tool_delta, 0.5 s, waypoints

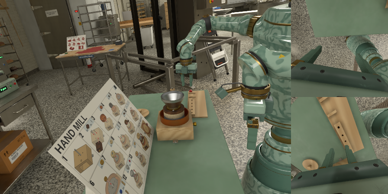R 180 446 1088, -1 100 0, 90 1 -45, 34. L 257 379 489, 0 100 0, 40 0 91, 108. Base. Camera 598, -6 41 91, 99 14 0

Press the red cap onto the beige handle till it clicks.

R690463577499500471500 L500500500500500500500 B500500500
